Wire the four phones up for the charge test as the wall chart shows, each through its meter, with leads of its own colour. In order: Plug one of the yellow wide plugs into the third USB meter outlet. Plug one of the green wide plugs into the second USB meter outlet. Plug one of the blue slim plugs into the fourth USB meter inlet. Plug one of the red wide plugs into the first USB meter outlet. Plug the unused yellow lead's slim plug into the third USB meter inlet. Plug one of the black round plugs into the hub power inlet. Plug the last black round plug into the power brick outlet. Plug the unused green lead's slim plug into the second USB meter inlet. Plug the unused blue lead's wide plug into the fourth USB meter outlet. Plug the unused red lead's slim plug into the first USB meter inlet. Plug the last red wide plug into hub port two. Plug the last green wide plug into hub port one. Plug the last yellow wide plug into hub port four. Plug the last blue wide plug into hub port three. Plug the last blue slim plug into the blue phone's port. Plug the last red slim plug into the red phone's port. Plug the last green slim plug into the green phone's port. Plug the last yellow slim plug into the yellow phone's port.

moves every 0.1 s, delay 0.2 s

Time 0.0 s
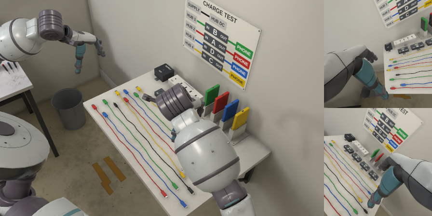C546 R524700422501600500556500583119t521486652i530630654m506630655e558694307 L426692503501600500445500417119t522514652i530370654m506370654e308690486

hold
Li499500500m500502500
Li497500500m500524498
Li495500500m500554482
Li494500499m502565454
Li495500499m503546449
Li497498499m502519465
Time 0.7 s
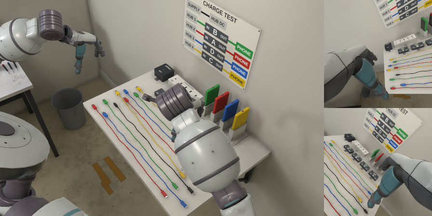C546 R524700422501600500556500583119t521486652i530630654m506630655e558694307 L426692503501600500445500417100t522514652i526371654m506414643e308690486

hold
Lm500501493
Lm500500495
Ri499500500m500498500 Lm500500496
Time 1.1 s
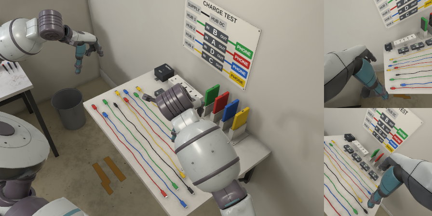C546 R524700422501600500556500583119t521486652i530630654m506630655e558694307 L426692503501600500445500417085t522514652i522371653m508446598e308690486

Ri497500500m500476498
Ri494500500m501446482
Ri493500499m502435454
Rm502454449
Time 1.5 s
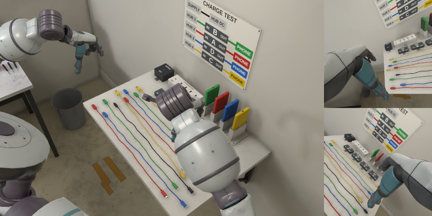C546 R524700422501600500556500583114t521486652i528629653m506613653e558694307 L426692503501600500445500417085t522514652i522370653m508446593e308690486

Rm502481465
hold
Rm500499492
hold
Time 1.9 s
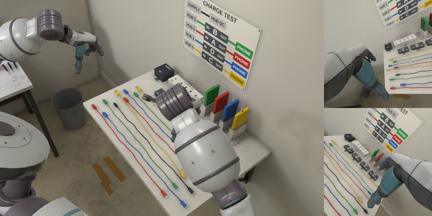C546 R524700422501600500556500583084t521486652i522626654m508555601e558694307 L426692503501600500445500417085t522514652i522370653m508446593e308690486

hold
R500501500 L500501500
Re500498498 Le499499499
Re499496497 Le498496499
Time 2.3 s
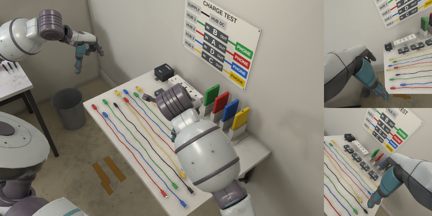C546 R524700422501600500556500583083t521486652i522626654m508554593e558694307 L426692503501600500445500417085t522514652i522370653m508446593e308690486

Re499495497 Le497494498
Re499494496 Le496494497
hold
Re499492495 Le496493497
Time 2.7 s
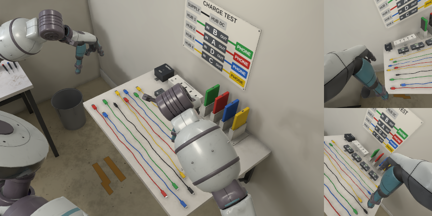C546 R524700422501600500556500583083t521486652i522626654m508554593e557692306 L426692503501600500445500417085t522514652i522370653m508446593e307688485

R500502500e498491494 Le495492497
Re498488493 Le495489496
Re498489493 L500501499e494489496
Re498489493 Le495490497
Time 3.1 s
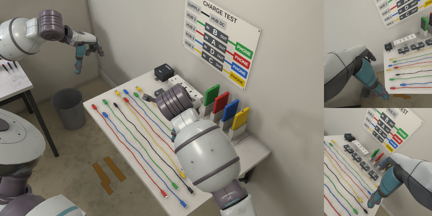C546 R524700422501600500556500583083t521486652i522625654m508554593e557688304 L426692503501600500445500417085t522514652i522370653m508446593e305684484

Re498488493 Le494489496
Re498487493 Le494488496
Re498486493 Le493485495
Re498486492 Le493486496
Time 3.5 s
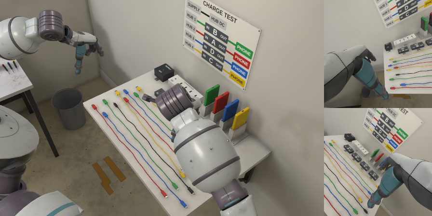C546 R524700422501600500556500583083t521486652i522625654m508554593e556685302 L426692503500600500445500417085t522514652i522370653m508446593e304681483

Re498487493 Le494488496
R500501500e498486493 L500501500e495488496
R500501500e498484493 L500501500e495486495
Re498484493 Le495485495
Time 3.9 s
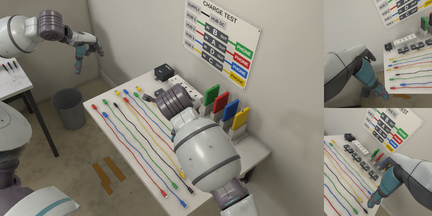C546 R524700422501600499556500583083t521486652i522625654m508554593e555679300 L426692503500600500445500417085t522514652i522370653m508446593e301676481

Re498485494 Le495485495
Re497484494 Le495484496
Re497483494 Le495484495
Re497482494 Le495483495
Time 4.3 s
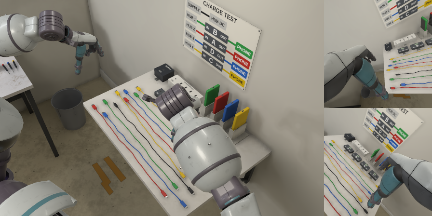C546 R524701422501600499556500583083t521486652i522625654m508554593e554671296 L426692503500600500445500417085t522514652i522370653m508446593e299668479

Re497482494 Le495482495
Re497483495 Le495483495
Re497483495 L500501499e496484495
Re497483496 Le496483495
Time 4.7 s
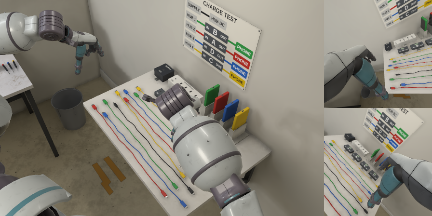C546 R524701422501600499556500583083t521486652i522625654m508554593e553664294 L426693503500600500445500417085t522514652i522370653m508446593e297661477

Re497483496 L500500500e497484495
Re496484496 Le497484495
Re496482496 L500499500e497482494
R499500500e495481496 Le497481494
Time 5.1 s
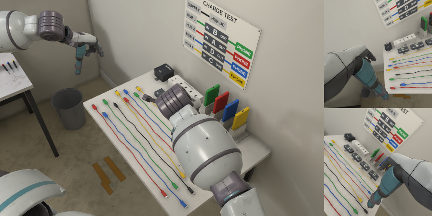C546 R524701422501600499556500583083t521486652i522625654m508554593e552659293 L426693503500600500445500417085t522514652i522370653m508446593e296656476

Re495481496 Le497481493
Re494480496 Le498479492
R500499500e494482497 L500500499e498481493
Re495485497 L500499499e499485494
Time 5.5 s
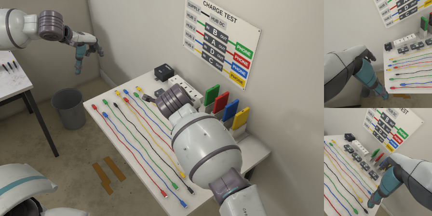C546 R524701422501600499556500583083t521486652i522625654m508554593e550651292 L426692503500600500445500417085t522514652i522370653m508446593e295648474

Re496489498 Le499489495
R500498500
Re497491498 L500497501e499491496
Le500492497
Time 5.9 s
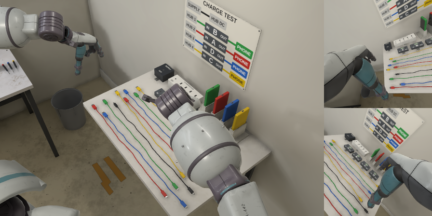C546 R524701422501600499556500583083t521486652i522625654m508554593e548645291 L426693503500600500445500417085t522514652i522370653m508446593e295642471

R501494501 L500493501
R499500499e499496499 Le499497498
R500499500
hold
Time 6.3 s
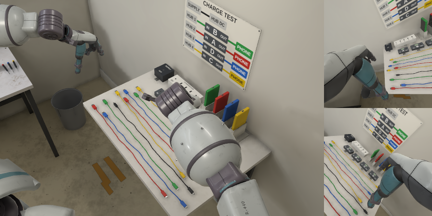C546 R524700422501600500556500583083t521486652i522625654m508554593e547642291 L426692503500600500445500417085t522514652i522370653m508446593e295638470

hold
R500500500
hold
hold
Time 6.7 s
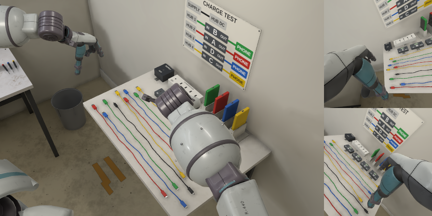C546 R524700422501600499556500583083t521486652i522625654m508554593e547641291 L426693503500600500445500417085t522514652i522370653m508446593e295638470

B503502497
B509507490
B517514481
B526521472
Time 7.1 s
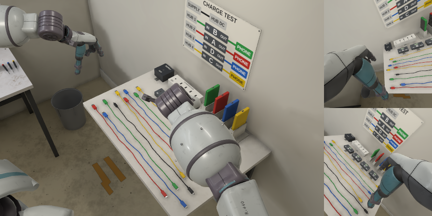C546 R524700422501600500556500583083t521486652i522625654m508554593e547641291 L426692503500600500445500417085t522514652i522370653m508446593e295638470

B533527465
B539531459
B543533456
B545534453
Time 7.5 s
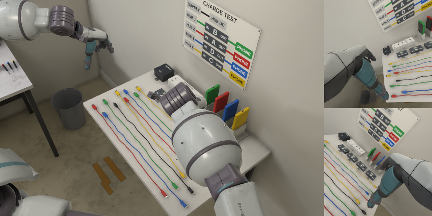C546 R530700423501600500562500579083t521486652i522625654m508554593e543641291 L438692511501600500439501421085t522514652i522370653m508446593e305638488

B545534453
B543533454
B539530459
R500499499 B533526464
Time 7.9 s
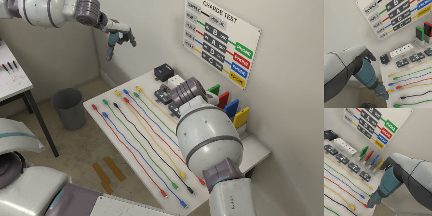C546 R542700426501600499573500569083t521486652i522625654m508554593e535641293 L464692527500600500428500431085t522514652i522370653m508446593e332638526

B527521471
B519516479
B510509489
hold
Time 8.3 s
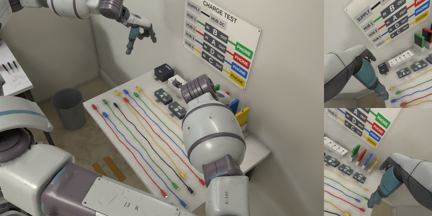C546 R550700427501600499579500562083t521486652i522625654m508554593e531641294 L481692535500600500422500438085t522514652i522370653m508446593e347638542

hold
hold
hold
hold
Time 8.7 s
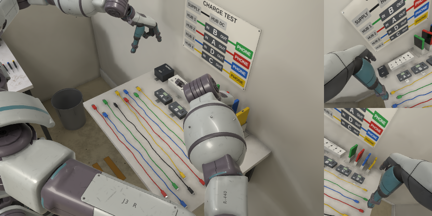C546 R551700427501600499580500560083t521486652i522625654m508554593e530641295 L484692535500600500421500439085t522514652i522370653m508446593e350638546

hold
hold
hold
hold
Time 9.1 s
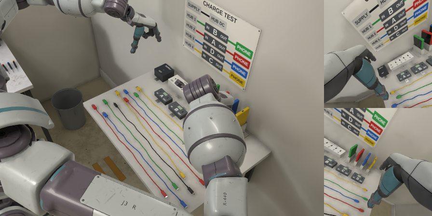C546 R551700426501600499580500560083t521486652i522625654m508554593e530641294 L485692535500600500421500439085t522514652i522370653m508446593e350638546

hold
hold
R500501501
R497501502501501502500
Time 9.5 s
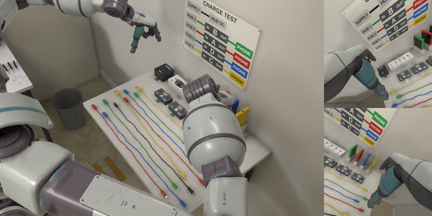C546 R551700426501600499580500560083t521486652i522625654m508554593e530641295 L484692535501600500421501439085t522514652i522370653m508446593e350638546

R494501503502502504500
R491502505504503507500
R488503507505504509500
R485504509506505512500
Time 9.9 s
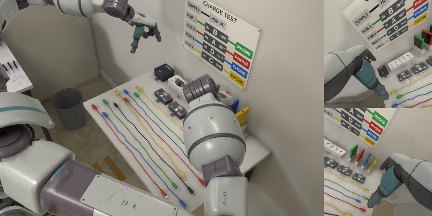C546 R549701427497600501581502559083t521486652i522625654m508554593e530642295 L484692535501600500421500439085t522514652i522370653m508446593e350638546

R482503510507506514500
R479503511508508516500e500502501
R476501513509509519500e500502501
R474500515509511522500e500504502
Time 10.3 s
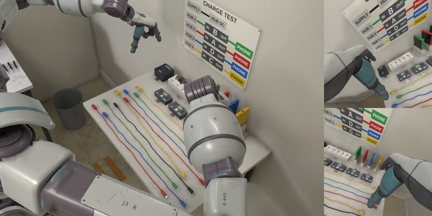C546 R543702431483598509584510554083t521486652i522625654m508554593e530643295 L484692535501600500421500439085t522514652i522370653m508446593e350638546

R473498516509512524500e500506502
R471496518509514526500e500506502
R471494518509515529500e500508502
R471489520509516531500e499508501
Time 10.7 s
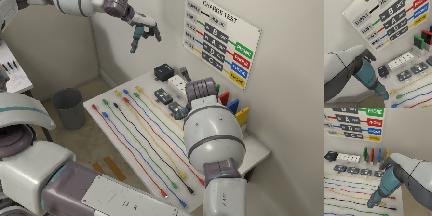C546 R532701438458587526586528544083t521486652i522625654m508554593e530645296 L484692535501600500421501439085t522514652i522370653m508446593e350638546

R472486520508518534500e499509501
R473482522508519536500e499509502
R475481522507520539500e499511502
R477477523506520541500e499512503
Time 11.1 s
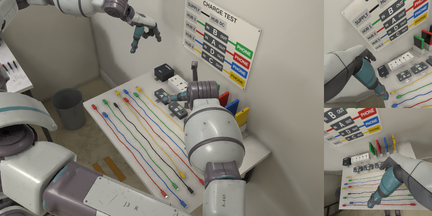C546 R519696447435559548575559530083t521486652i522625654m508554593e530648297 L485692535501600500421501439085t522514652i522370653m508446593e350638546

R481474523505521543500e499513503
R486473523504521545500e499515504
R492474522502521548500e498516504
R498473522501522550500e498516504
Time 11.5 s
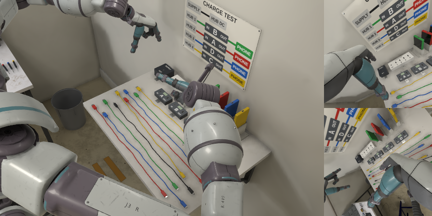C546 R509685457431515571539590519083t521486652i522625654m508554593e530652298 L485692535501600500421501439085t522514652i522370653m508446593e350638546

R504475520499521552500e497516504
R509481518498520553500e497518504
R515482516497520554500
R518490514495519556500
